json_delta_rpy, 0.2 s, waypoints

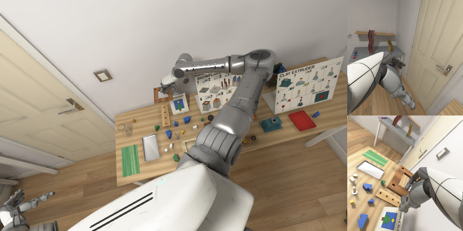R 482 -526 1093, 1 -1 -100, 80 60 0, 9, tips 17 34 122, 18 70 123, 7 48 67, -11 47 60. L 607 223 1258, 45 -52 -72, -83 -55 -11, 104, tips 9 10 133, 25 -112 135, 6 -113 135, -11 -113 131. Base. Camera 41 -85 1853, 38 -35 -86, -84 -53 -15

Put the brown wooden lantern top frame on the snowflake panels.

{"right": {"position": {"x": -11.1, "y": -3.9, "z": 14.7}, "rotation": {"roll": 0.8, "pitch": 0.2, "yaw": 5.0}, "grip": 0.00, "thumb": {"thumb_x": 0.0, "thumb_y": 18.0, "thumb_z": -6.9}, "index": {"index_x": 3.0, "index_y": -17.4, "index_z": -7.5}, "middle": {"middle_x": 0.0, "middle_y": -0.8, "middle_z": 0.6}, "ring": {"ring_x": 0.0, "ring_y": 0.1, "ring_z": 0.0}}, "left": {"position": {"x": -0.1, "y": 0.1, "z": 0.1}}, "base": {"forward": 0.1, "left": 0.1, "turn_left": 0.0}}
